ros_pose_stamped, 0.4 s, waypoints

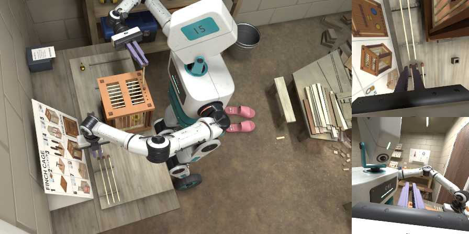R 281 -73 1270, -25 97 -7, 97 25 -1, 11. L 552 136 936, 0 7 -100, -100 1 0, 15. Base. Camera 542 706 2328, -26 -41 -87, -94 32 12
right_pose: {position: {x: 0.2809, y: -0.0735, z: 1.2698}, orientation: {x: -0.451, y: -0.576, z: -0.416, w: 0.541}}
right_gripper: {position: 0.0108}
left_pose: {position: {x: 0.5515, y: 0.1365, z: 0.9357}, orientation: {x: -0.703, y: 0.711, z: 0.025, w: 0.026}}
left_gripper: {position: 0.0146}
base: {forward: 0.0000, left: 0.0000, turn_left: 0.000}

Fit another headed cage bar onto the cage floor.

right_pose: {position: {x: 0.2810, y: -0.0735, z: 1.1707}, orientation: {x: -0.454, y: -0.578, z: -0.412, w: 0.539}}
right_gripper: {position: 0.0000}
left_pose: {position: {x: 0.5513, y: 0.1365, z: 0.9360}, orientation: {x: -0.703, y: 0.711, z: 0.025, w: 0.026}}
base: {forward: -0.0002, left: 0.0000, turn_left: 0.000}
